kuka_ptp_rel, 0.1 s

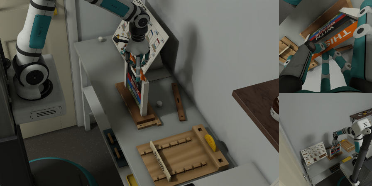R joints -7 12 116 1 51 3, 514 63 250, 1 2 -100, 100 5 1, 4, tips 0 -9 146, 99 -33 140, 6 8 147, -6 8 146, -89 -29 145. Torso joints 667. Base. Camera 55 -1212 1360, 26 68 -69, 95 -32 4

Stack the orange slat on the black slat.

PTP_REL {A1 0.00, A2 1.06, A3 0.52, A4 0.04, A5 -1.58, A6 -0.06}
GRIP(0.0)
